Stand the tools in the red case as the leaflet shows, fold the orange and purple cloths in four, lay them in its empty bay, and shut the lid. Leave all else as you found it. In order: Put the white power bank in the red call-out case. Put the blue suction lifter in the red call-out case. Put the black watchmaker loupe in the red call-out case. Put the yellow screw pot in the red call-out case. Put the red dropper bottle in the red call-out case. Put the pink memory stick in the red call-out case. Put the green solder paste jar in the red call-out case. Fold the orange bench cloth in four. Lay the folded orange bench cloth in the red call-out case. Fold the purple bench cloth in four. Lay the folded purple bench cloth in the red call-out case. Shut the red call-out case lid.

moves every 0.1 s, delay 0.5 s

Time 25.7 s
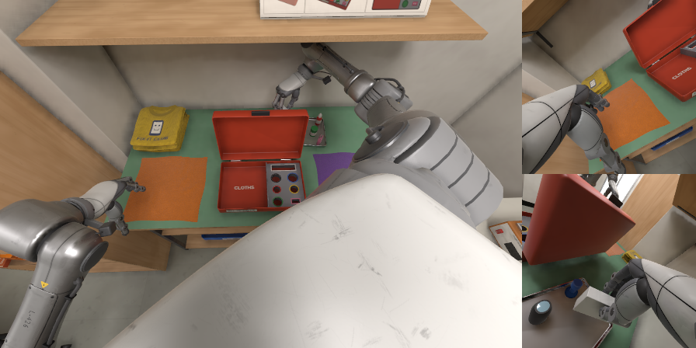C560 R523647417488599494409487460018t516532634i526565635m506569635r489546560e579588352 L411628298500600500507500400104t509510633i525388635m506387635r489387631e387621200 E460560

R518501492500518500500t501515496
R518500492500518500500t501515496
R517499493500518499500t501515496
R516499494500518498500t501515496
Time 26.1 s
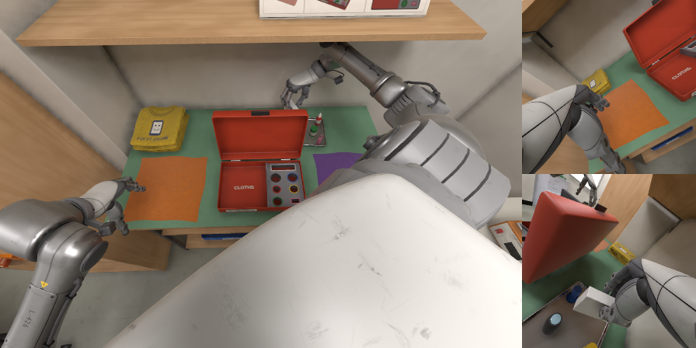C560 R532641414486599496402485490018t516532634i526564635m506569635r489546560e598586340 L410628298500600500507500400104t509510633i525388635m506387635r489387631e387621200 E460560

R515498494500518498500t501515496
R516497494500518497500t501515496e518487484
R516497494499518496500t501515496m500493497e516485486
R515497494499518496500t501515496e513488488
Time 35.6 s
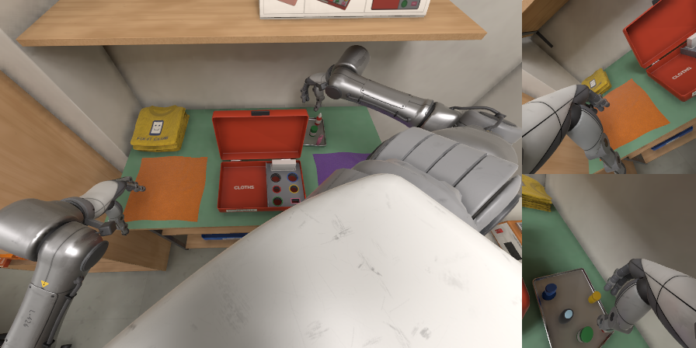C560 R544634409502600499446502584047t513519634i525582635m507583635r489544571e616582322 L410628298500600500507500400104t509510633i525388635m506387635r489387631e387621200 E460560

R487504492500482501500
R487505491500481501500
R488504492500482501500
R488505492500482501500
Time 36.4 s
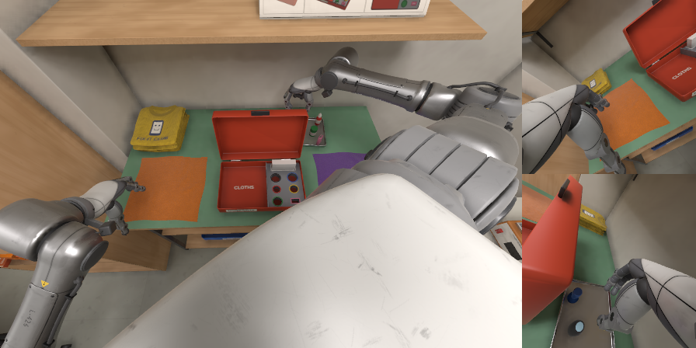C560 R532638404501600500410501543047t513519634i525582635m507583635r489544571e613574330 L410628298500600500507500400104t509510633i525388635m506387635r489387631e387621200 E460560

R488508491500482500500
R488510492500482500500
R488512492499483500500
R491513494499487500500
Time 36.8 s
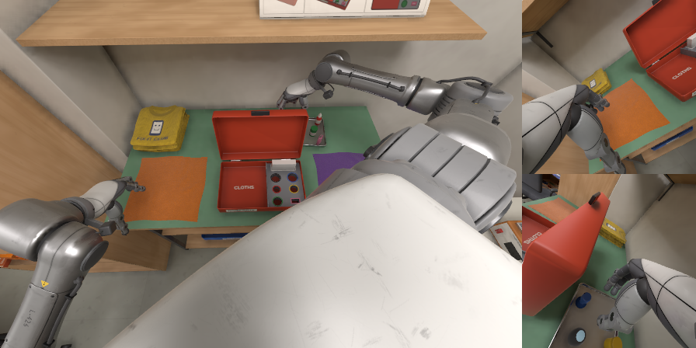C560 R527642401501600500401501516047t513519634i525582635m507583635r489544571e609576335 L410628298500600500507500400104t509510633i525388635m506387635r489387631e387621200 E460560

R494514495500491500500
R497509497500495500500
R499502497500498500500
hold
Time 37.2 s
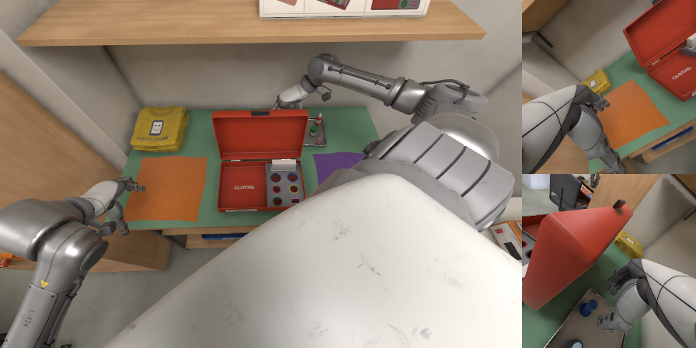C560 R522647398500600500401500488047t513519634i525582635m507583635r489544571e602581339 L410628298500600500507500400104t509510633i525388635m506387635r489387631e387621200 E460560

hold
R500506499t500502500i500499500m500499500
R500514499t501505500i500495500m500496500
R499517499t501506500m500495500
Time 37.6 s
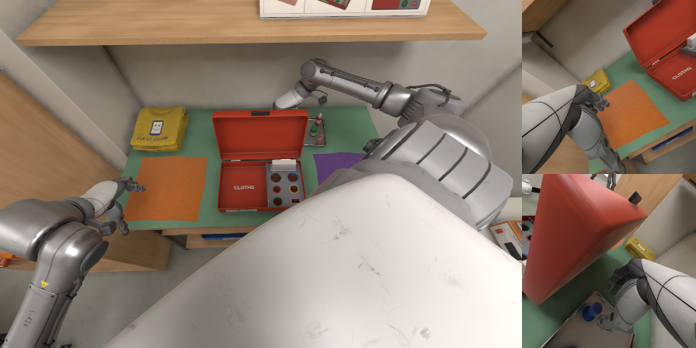C560 R520651397500600500402500479047t513519634i525582635m507583635r489544571e599584340 L411628298500600500507500400104t509510633i525388635m506387635r489387631e387621200 E460560

R499516499t501505500i500495500m500495500
R500515499t501505500i500495500m500495500
R500514498501501500500t501504500i500495500m500496500
R500508498t501504500i500495500m500495500
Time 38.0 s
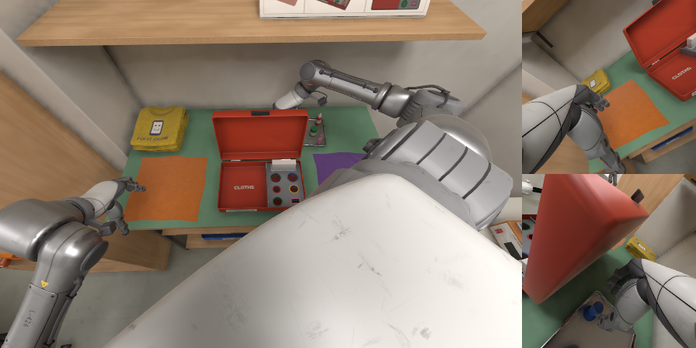C560 R520654397500600499402500479043t514521634i525580636m507581635r489544571e598586340 L410628298500600500507500400104t509510633i525388635m506387635r489387631e387621200 E460560

Rt501505500i500495500m500496500
Ri500495500m500496500
Rt501504500i500495500m500495500
Rt500500499i500499500
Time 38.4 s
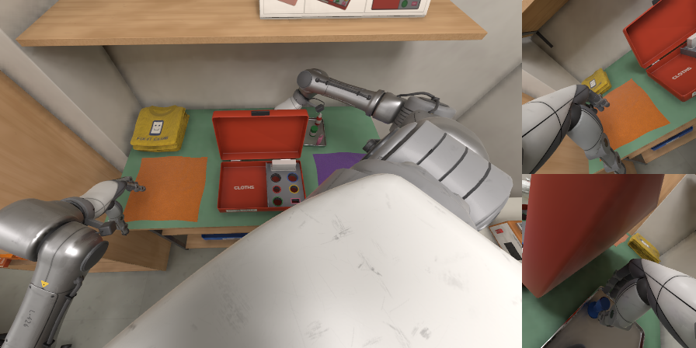C560 R520661397500600500402500480030t515527634i525574636m507575635r489544571e596590339 L411628298500600500507500400104t509510633i525388635m506387635r489387631e387621200 E460560

Rm500495500
Rt500504499i500497499m500499500
Rt501511498i500494499m500498499r500500499
Rt501511498r500500497
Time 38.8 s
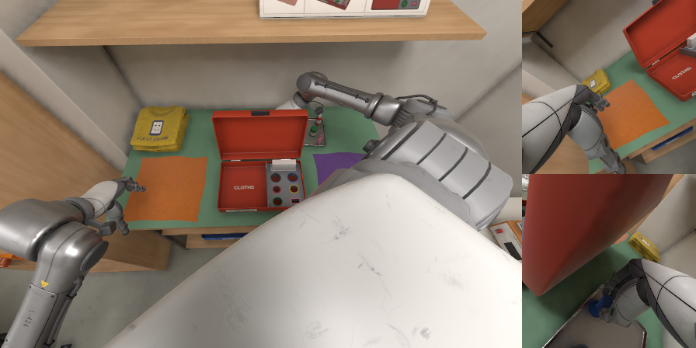C560 R520662397500600500402500480022t515531635i526569636m507569635r489544571e596590339 L410628298500600500507500400104t509510633i525388635m506387635r489387631e387621200 E460560

Rt501511497i499494498m500497498
Rt501510498m500496498r500500497
Rt501510498i498493498r500500497
Rt501511497r500500497
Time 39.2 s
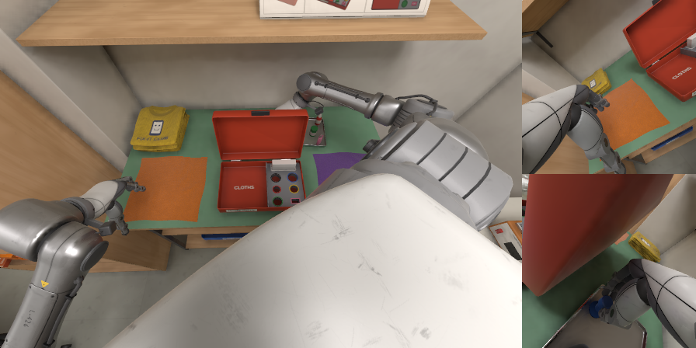C560 R520662397500600500402500480020t515531634i526567636m507568635r489544571e596590339 L410628298500600500507500400104t509510633i525388635m506387635r489387631e387621200 E460560

Rt501511497r500500497
Rt501511497m500496498r500501497
R500498499t501511497m500495498r500501497
R500491499t501512497r500501497
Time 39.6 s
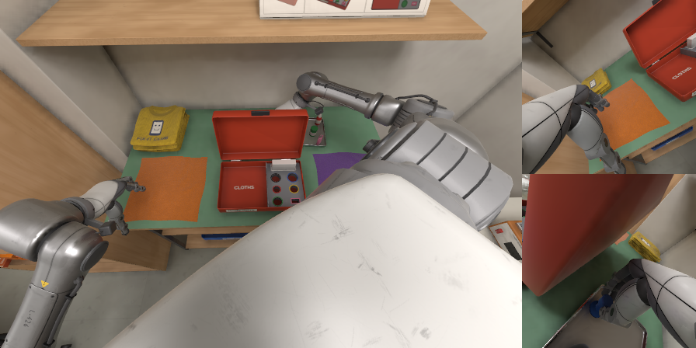C560 R520662397500600500402500480019t516532634i526567636m507568635r489544567e596590339 L410628298500600500507500400104t509510633i525388635m506387635r489387631e387621200 E460560

R500482499t501512497i499492498
R502471498t501512496i499492497r500501498
R505463496499501500500t501513496
R515467494497503500500t501514496r500501499
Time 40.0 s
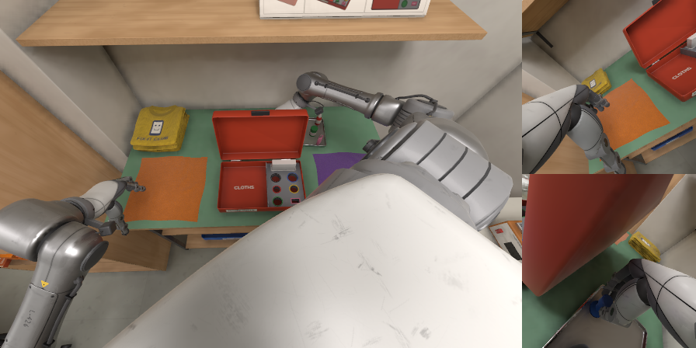C560 R520662397500600500402500480019t516533634i526567636m507568635r489545563e596590339 L410628298500600500507500400104t509510633i525388635m506387635r489387631e387621200 E460560

R528476492497505500500t501514496i498492497m499494498
R541488494500504502500t501514496
R548496496503501504500t501514496
R551499496505499505500t501514496i499491498m500495498
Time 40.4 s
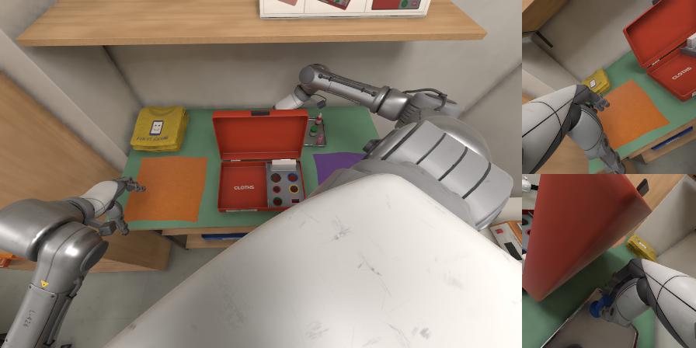C560 R521651397500600500402500481018t516533634i526567635m507567635r489546560e600584339 L411628298500600500507500400104t509510633i525388635m506387635r489387631e387621200 E460560

R549499491506498505500t501514496
R539500477505498504500t501514496
R528502462502498503500t501514496e524491466
R516504453499499502500t501514496
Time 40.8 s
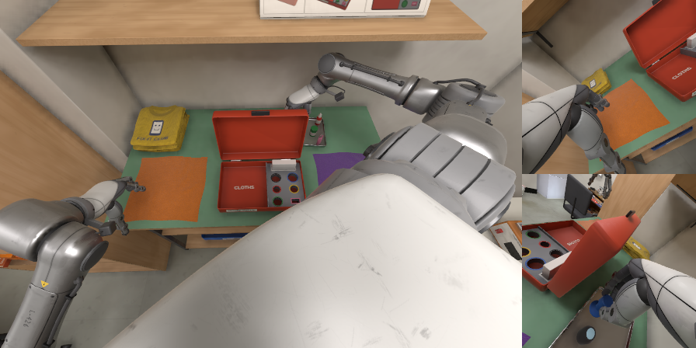C560 R537645395497600500401497486018t516533634i525567635m506567635r489546560e611576332 L411628298500600500507500400104t509510633i525388635m506387635r489387631e387621200 E460560

R506505450497500501500t501514496
R499505450497499500500t501514496
R494505450496499499500t501514496
R487506451496498498500t501514496
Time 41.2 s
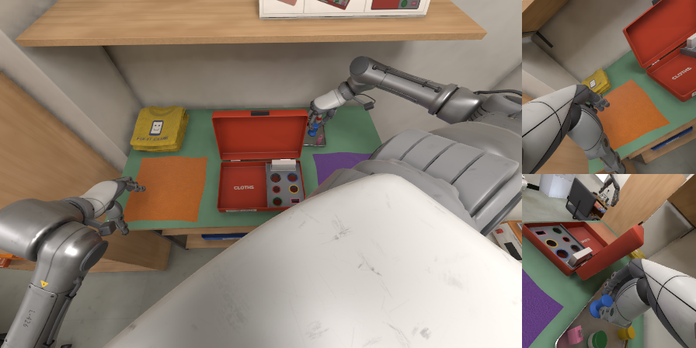C560 R554645386490599507402491482018t516533634i526567636m506567635r489546560e622572317 L410628298500600500507500400104t509510633i525388635m506387635r489387631e387621200 E460560

R480505455497495498500t501514496e504493494
R468503464498492497500t501514496i498491497e498494511
R459503475499491496500t501514496
R457505484500491495500t501514496
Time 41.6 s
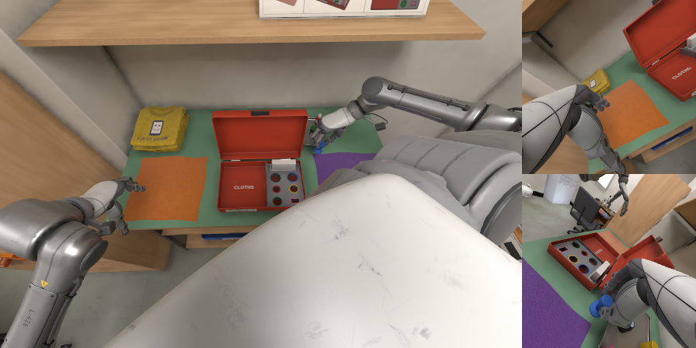C560 R554648365490599503402491482018t516533634i526567636m506567635r489546560e629569304 L410628298500600500507500400104t509510633i525388635m506387635r489387631e387621201 E460560

R461507490501491496500t501514496
R472510493501493498500t501514496
R484512495501496499500t501514496
R493507497t501514496
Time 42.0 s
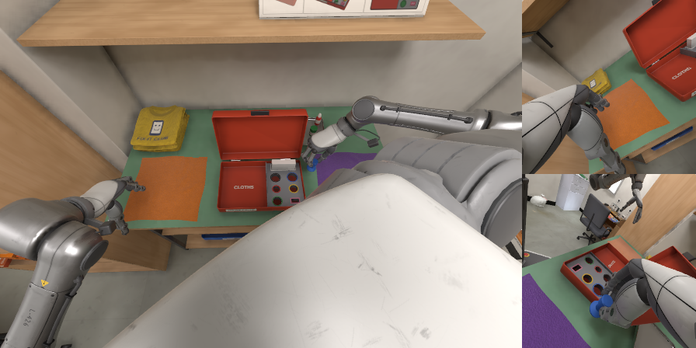C560 R542650350495600499404495473018t516533634i526567636m506567635r489546560e628567308 L410628299500600500507500400104t509510633i525388635m506387635r489387631e387621201 E460560

Rt501514496
Rt501514496
Rt501514496
R500500499t501514496
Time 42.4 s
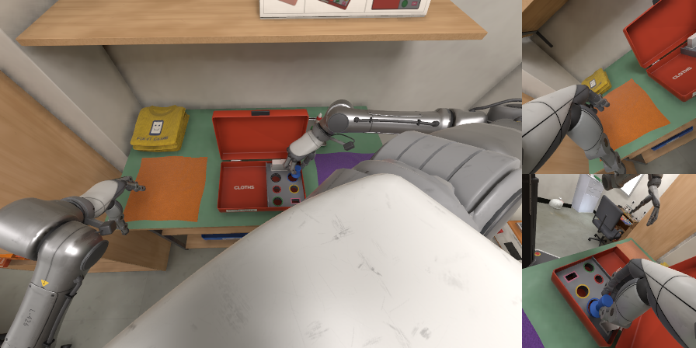C560 R530655346500600500407500463018t516533634i526567636m506567635r489546560e622574316 L410628298500600500507500400104t509510633i525388635m506387635r489387631e387621200 E460560

R500502499499500502500t501514496
R500504498498500504500t501514496
R501504498498500504500t500514496
R501504499t500514496
R500505499500500500500t500514497
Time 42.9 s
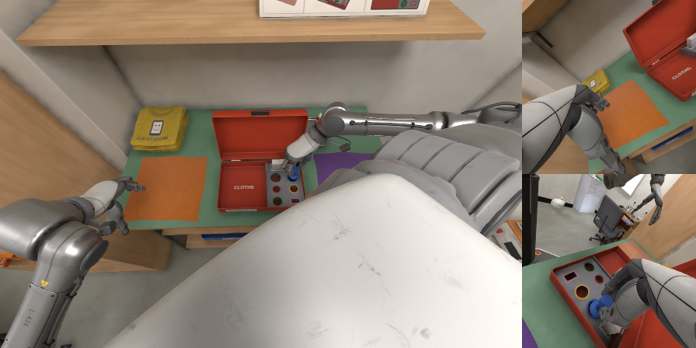C560 R529655346500600500407500463018t516533634i526567636m506567635r489546560e622575317 L410628298500600500507500400104t509510633i525388635m506387635r489387631e387621201 E460560

R499505499t500514497
R499504499t500514496
R500504499t500514496
R500504498t500514496
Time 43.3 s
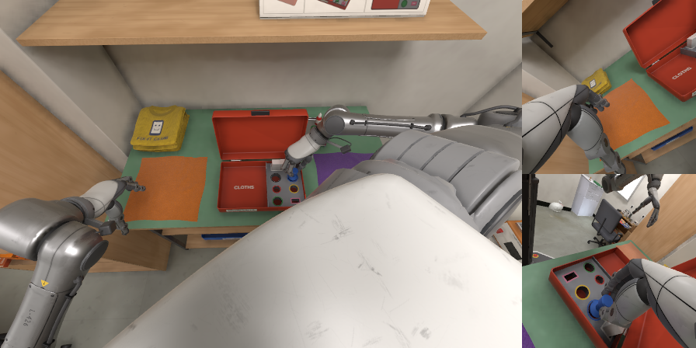C560 R529657346495600498407495463018t516533634i526567636m506567635r489546560e622577315 L410628298500600500507500400104t509510633i525388635m506387635r489387631e387621201 E460560

R500504498t500514496
R500505499t500514496
R500503499t500514496m500496499
Rt500514496i498490497
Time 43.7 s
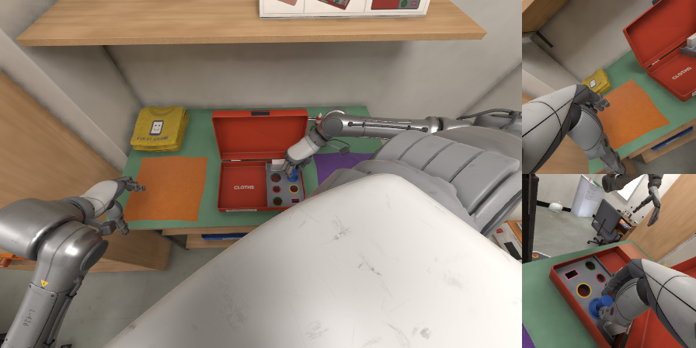C560 R529660346496600498407495463018t516533634i526567636m506567635r489546560e621579315 L410628298500600500507500400104t509510633i525388635m506387635r489387631e387621201 E460560

Rt500514496
Rt500513496
Rt500511497i499492497
Rt500505499i499496499m500498499
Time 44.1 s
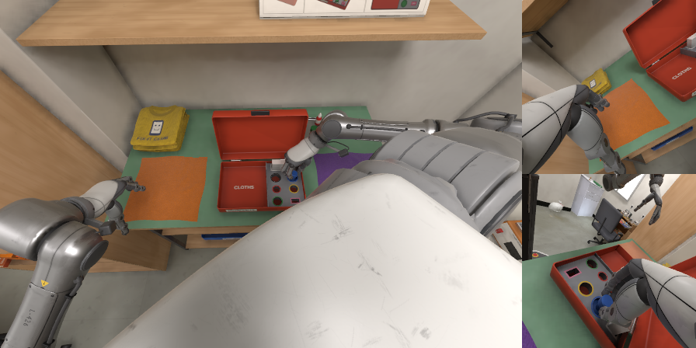C560 R529662346496600498407495463018t516533634i526567636m506567635r489546560e620580315 L410628298500600500507500400104t509510633i525388635m506387635r489387631e387621201 E460560

R500499499t500499500i500501500m500501500
R500498499
R500497499i500501500m500501500
R500494499t500499500i500501500m500501500
R501489499t500498500i500502500m500503500
R506484500500501500500t499494500i500507500m500506500r500499502
R513480502500502500500t499492500i500509500m500509500r500499506
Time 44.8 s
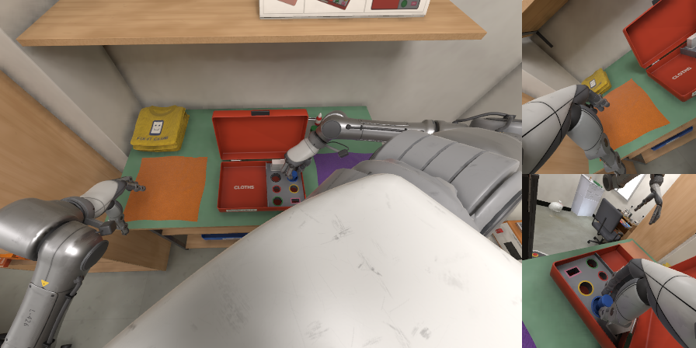C560 R529662346496600498407495463021t515531634i526568636m506568635r489546560e621580315 L410628298500600500507500400104t509510633i525388635m506387635r489387631e387621201 E460560

R525481506500503500500t498491500i500510500m500511500r500499506
R537484510500504500500t499492499i500508499m500509500r500499506
R543488515500505500500t499495500r500499505
R543493521500505500500i500503500r500499505
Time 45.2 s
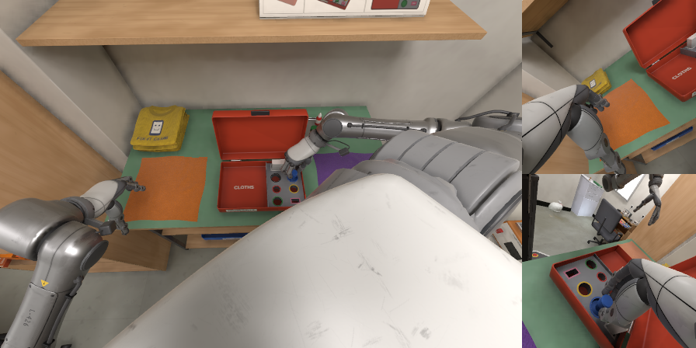C560 R529659346496600498407495463024t515530634i526570636m506570635r489546560e622577315 L410628298500600500507500400104t509510633i525388635m506387635r489387631e387621201 E460560

R537496530499505499500t500499500r500499503
R528497538499505499500
R518498545499504498500
R509499548500504498500
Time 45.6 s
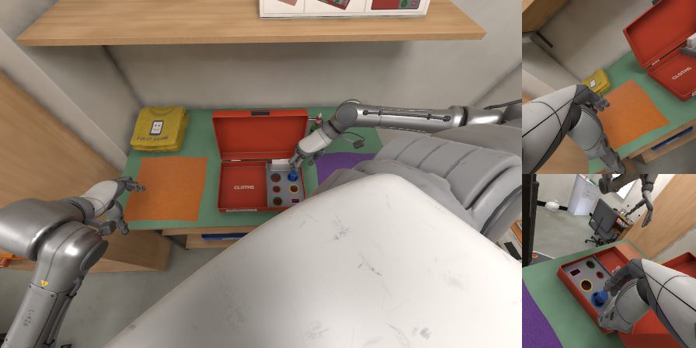C560 R542651350495600498405495468046t513520634i526582635m506583635r489545567e628566310 L410628298500600500507500400104t509510633i525388635m506387635r489387631e387621201 E460560

R502499549500504498500
R496499548500504498500
R486498544501506498500
R476498539502508498500e478508528
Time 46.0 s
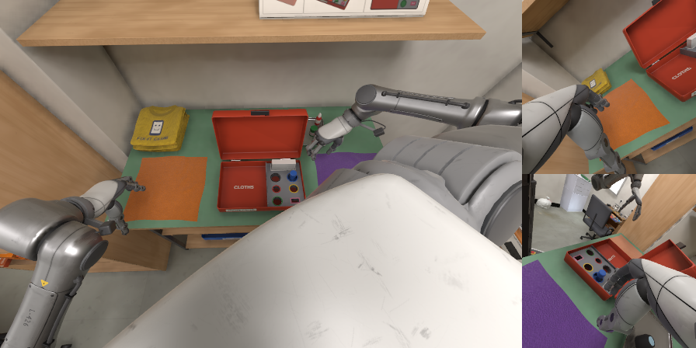C560 R556650365495600497403494475050t513518634i526584636m506584635r489543571e626567312 L410628299500600500507500400104t509510633i525388635m506387635r489387631e387621201 E460560

R469499529503509498500e480509523
R465500521503509498500e483510517
R471505512502507499500
R481510506502505499500
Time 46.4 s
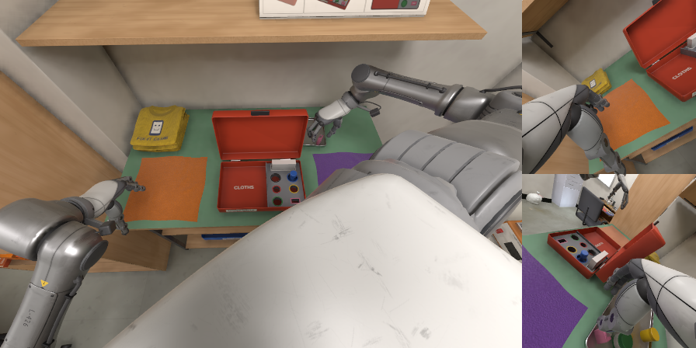C560 R557650384497600496402496480050t513518634i526584636m506584635r489543571e620571322 L410628298500600500507500400104t509510633i525388635m506387635r489387631e387621200 E460560

R491508501
hold
hold
hold
